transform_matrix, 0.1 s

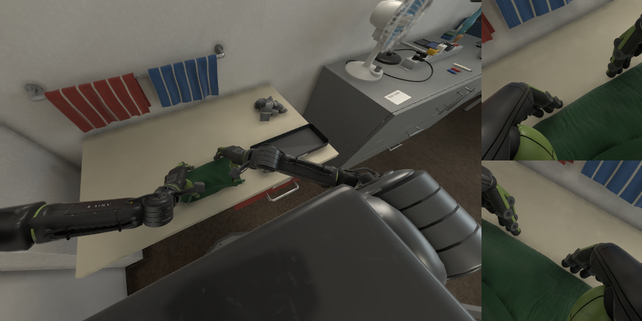R 394 -112 803, 11 32 -94, 96 20 18, 96, tips 15 -14 122, 21 104 124, 4 105 125, -13 105 122, -28 102 103. L 393 14 804, 13 -30 -94, -98 10 -17, 96, tips 15 11 123, 21 -102 126, 4 -105 125, -13 -106 122, -28 -103 103. Base. Head -26 57. Camera 84 -31 1348, 48 -23 -84, -44 -90 0
right matrix: -0.246 0.963 0.106 0.394 0.926 0.202 0.319 -0.112 0.286 0.177 -0.942 0.803; gripper: 0.096; thumb: 0.015 -0.014 0.122; index: 0.021 0.104 0.124; middle: 0.004 0.105 0.125; ring: -0.013 0.105 0.122; little: -0.028 0.102 0.103
left matrix: -0.145 -0.981 0.132 0.393 -0.948 0.099 -0.304 0.014 0.285 -0.169 -0.943 0.804; gripper: 0.096; thumb: 0.015 0.011 0.123; index: 0.021 -0.102 0.126; middle: 0.004 -0.105 0.125; ring: -0.013 -0.106 0.122; little: -0.028 -0.103 0.103
base: 0.000 0.000 0.000
head: -0.450 1.001

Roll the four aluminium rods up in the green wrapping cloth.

right matrix: -0.245 0.965 0.098 0.392 0.925 0.201 0.323 -0.112 0.292 0.170 -0.941 0.803; thumb: 0.014 -0.014 0.122; ring: -0.012 0.105 0.121; little: -0.028 0.104 0.103
left matrix: -0.143 -0.982 0.126 0.392 -0.948 0.099 -0.301 0.015 0.283 -0.162 -0.945 0.803; thumb: 0.016 0.011 0.124; index: 0.021 -0.105 0.124; little: -0.028 -0.104 0.102
